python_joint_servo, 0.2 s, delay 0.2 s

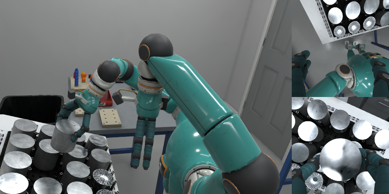R joints 135 42 -62 98 -94 89 -48, 510 70 1125, 49 26 -83, 67 -72 17, 73, tips 0 -46 145, 12 44 147, -12 45 147. L joints 42 142 33 98 -25 116 -44, 263 264 1244, 0 0 -100, 0 -100 0, 126, tips 0 75 145, 12 -74 147, -12 -74 147. Torso joints 384. Base. Camera 276 811 1630, -1 -90 -43, -99 -5 12
right.servo_j([2.364, 0.742, -1.088, 1.703, -1.634, 1.561, -0.840])
right.gripper.move(0.073)
right.move_thumb(0.000, -0.046, 0.145)
right.move_index(0.012, 0.044, 0.147)
right.move_middle(-0.012, 0.045, 0.147)
left.servo_j([0.734, 2.476, 0.572, 1.708, -0.443, 2.018, -0.777])
left.gripper.move(0.126)
left.move_thumb(0.000, 0.075, 0.145)
left.move_index(0.012, -0.074, 0.147)
left.move_middle(-0.012, -0.074, 0.147)
torso.move(0.384)
base.move(0.000, 0.000, 0.000)

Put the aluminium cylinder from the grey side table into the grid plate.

right.servo_j([2.346, 0.638, -1.072, 1.563, -1.648, 1.466, -1.100])
right.gripper.move(0.059)
right.move_thumb(0.000, -0.007, 0.135)
right.move_index(0.012, 0.013, 0.140)
right.move_middle(-0.012, 0.015, 0.141)
left.servo_j([0.737, 2.473, 0.571, 1.711, -0.443, 2.018, -0.774])
